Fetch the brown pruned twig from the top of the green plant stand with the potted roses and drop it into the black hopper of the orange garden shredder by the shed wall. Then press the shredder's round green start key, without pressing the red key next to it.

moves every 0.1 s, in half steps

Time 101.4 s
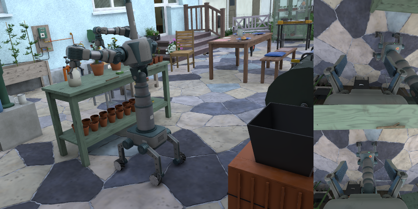C520 R364589868501600500561500579096e430546913 L331616771501600500561500579096e360558696

R503498500500500500497 L503496500
R504506507500508500500 L503506500501500501500
R507520518500520500496 L503520500503500503500
R508532528500530500500 L503532500504500507500
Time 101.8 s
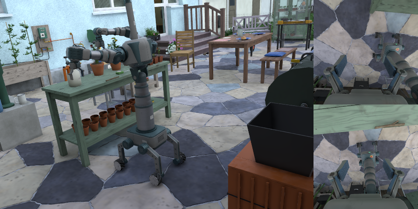C520 R365592871501600500569499572090e431547914 L331619771499600501561500579096e360558696

R508538531500534500497 L503538500506500509500
R508540531500536500500 L504540507506500509500
R508540531499536501496 L507538516506500509500
R508538531500536503500 L511532528506500509500
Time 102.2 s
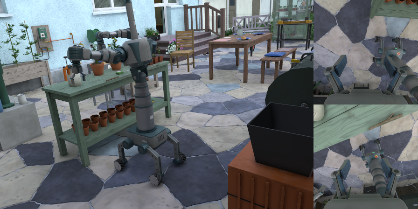C520 R366600877501600500584500554082e434551919 L331627772494600504561500579096e360559695

R507540533501536501497 L514522540506502506500
R507538533500536500500 L515512547504502504500
R507538533500534500497 L515504547503500503500
R508540531500534500500 L515500547503498503500
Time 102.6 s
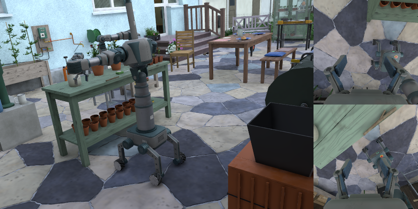C520 R367609884500600500595500530076e437555922 L334631782491599508562500579096e353581699

R508540531500536500496e510512510 L515498547
R508538531500536500500 L518496550500500503500
R510538533500536500497 L518496553501500504500e467558566
R510540533501536501500 L516496551e470530558
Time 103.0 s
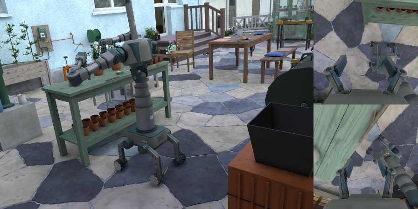C520 R368620891501600500600499500068e440558925 L337631794488599509561500579096e345603713

R508538531500536503497 L516496548501502504500e471518553
R508540531500536500500 L518496550e471512553
R505538531500536500496 L518496550501500501500e474508553
R507538533501536501500 L515496550504500501500e477506551
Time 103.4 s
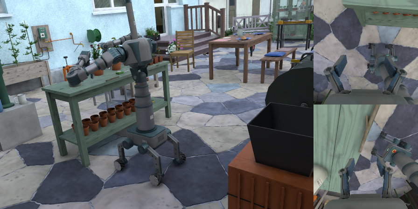C520 R369629898500600500596500473061e442562928 L340631804486599510561501579096e339606725

R508540531501536501497 L516496548503500503500e477502551
R508540531500536500500 L515496547503500503500e478498549
R507538533499534501500 L515496544e481494544
R508536528500532500497 L515498541501500501500e481490538
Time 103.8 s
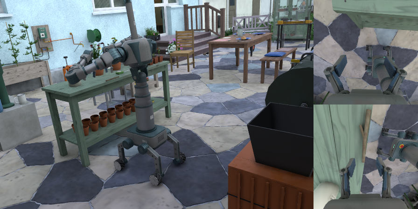C520 R370638905500600500586499448056e445566930 L343631814485598511561500579096e334606735

R507532527501530501500 L514496537e483486534
R505522517501520501500 L510496524501500501500e490490524
L506496511e496498510
R503496500500502500500
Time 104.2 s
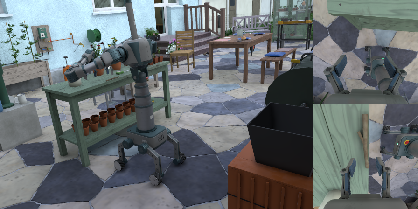C520 R371643908500600500579500438055e446568930 L344631819484598512561501579096e332604740

hold
hold
hold
L504496499
R504496499 L504494499
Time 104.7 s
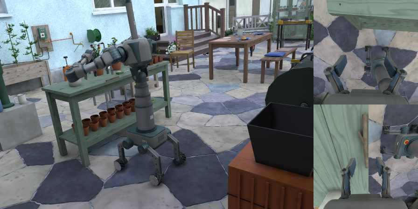C520 R371642908500600500579500438055e446568930 L344631819484598512561500579096e332604740

L504494499
hold
R503496500
hold
R503502500
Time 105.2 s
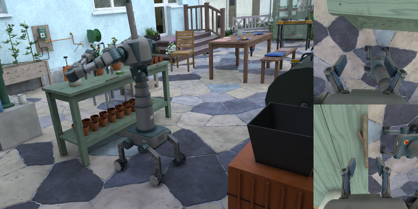C520 R371642908500600500579500438055e446568930 L344630819484598512561500579096e332604740

R506526506
R510550510
R511556511
R508548511500500503500
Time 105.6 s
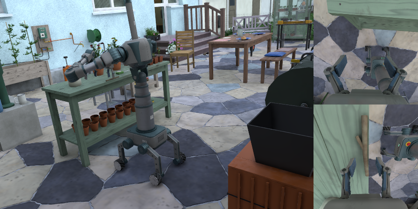C520 R372652910501600500579500438055e446573931 L344631819484598512561500579096e332604740

R508538509
R508528506
R504512504
hold
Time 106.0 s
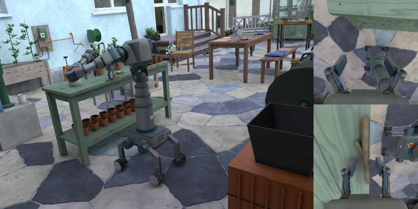C520 R373657911499600500579501438055e447576932 L345630819484598512561500579096e332604740

R503500500
R503500500499500499460
R503500500499500499460
R503500500500500500460
R506504497499500499460
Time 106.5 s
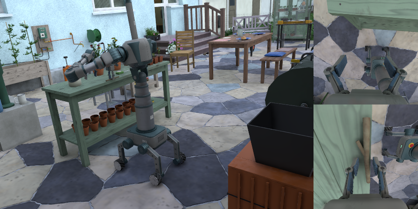C520 R373657912499600501579502438029e447576932 L344631819484598512561500579096e332604740

R507506496497500497471
R504506499
hold
hold
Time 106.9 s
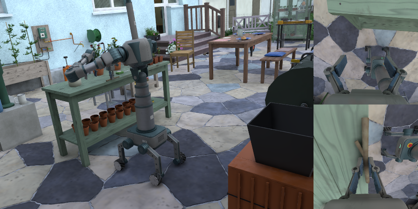C520 R374657911500600500579500438013e447576932 L345630818484598512561500579096e332604740

hold
hold
hold
hold
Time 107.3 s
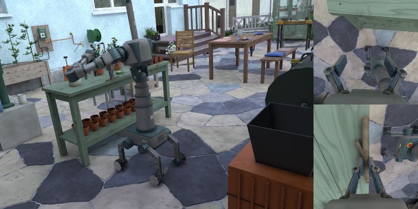C520 R373657911500600500579500438013e446576931 L345630818484598512561500579096e332604741

R501502501
R501478501
R501448501
R501418499
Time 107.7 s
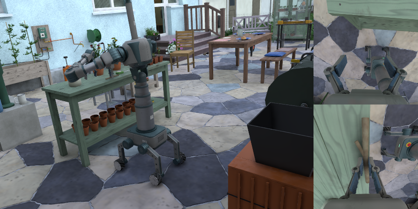C520 R373650911500600500579500438013e448574932 L344631819484598512561500579096e332604741

R501402496
R500398494500498500500e504452496
R497398494e500452494
R496398493500500500500e499454490
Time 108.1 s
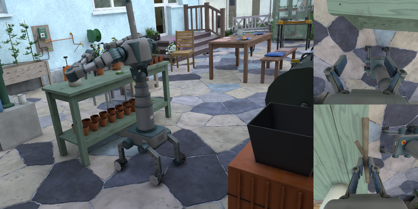C520 R372628910499600500579500439013e450564931 L344630819484598512561500579096e332603740

R496400490e496454487
R496406490500500500500
R496418493
R499450496
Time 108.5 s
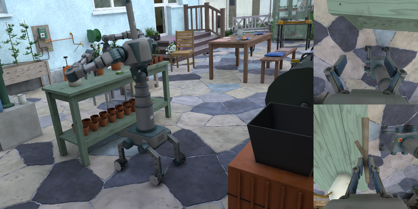C520 R371611909499600500579501439013e449554929 L344630819484598512561500579096e332604740

hold
hold
hold
hold
hold
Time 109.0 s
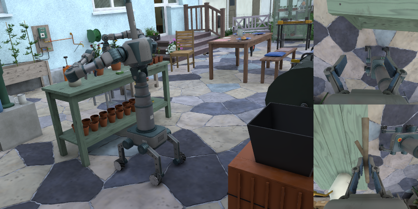C520 R371609909500600500579500439013e449554929 L344630819484598512561500579096e332604740

B500501504
B499504510
B497507517
B496510524
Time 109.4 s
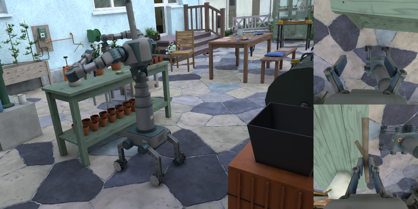C520 R368610906499600499581500441013e445554927 L344630815484598511559501581096e333604736

B495512531
B495514538
B494517544
B492519550
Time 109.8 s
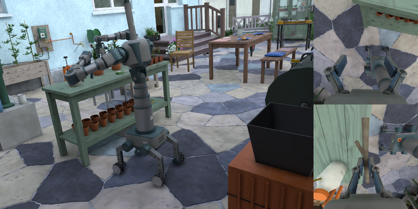C520 R355610889499600500587500450013e429554919 L341630796483598509550501587096e340604716

B491521556
B490523561
B490525565
B489526570
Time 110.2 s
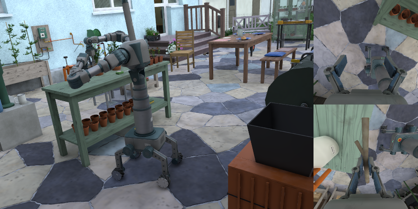C520 R339610859500600500594500467013e406554902 L342630765481598506533501594096e355604686

B488527574
B487529577
B487530580
B486531582
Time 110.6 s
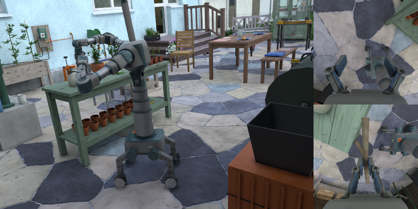C520 R326610817500600500599500489013e382554875 L351630726480598502511501599096e381604653

B486531583
B486531585
B486531585
B486531584
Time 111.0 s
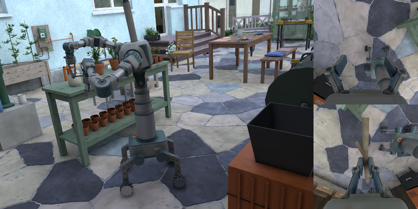C520 R323610769500600500599500515013e363554839 L370631687481598497485500599096e418604624

B486531583
B486531581
B487530580
B488528577
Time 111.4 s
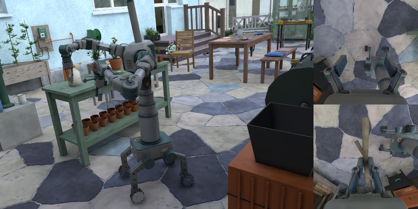C520 R333610723500600500592500539013e354554801 L398631656482598492461500592096e460604606

B488527573
B489526569
B490524565
B490523561
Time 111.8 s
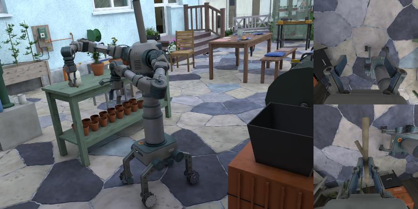C520 R349609687500600500582500557013e353554768 L427631635484598489443500582096e498604600

B491521555
B493519549
B494516543
L497496503500500500500 B494513536
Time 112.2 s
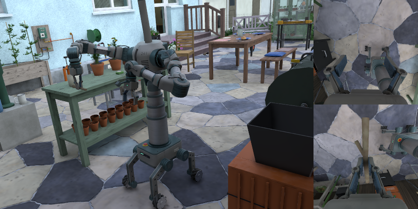C520 R366609663500600500572500569013e358554744 L451631623486598486431500572096e526604600

L499496504 B495511530
B497509523
B498506516
B499503509
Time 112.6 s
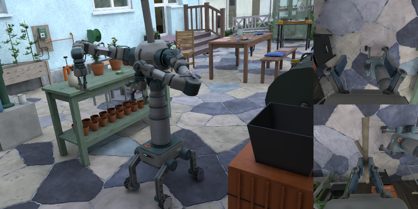C520 R375609654500600500567500574013e361554733 L462630620486598485426500568096e539604601

B500501504
B502501505
B505502512
B508504520
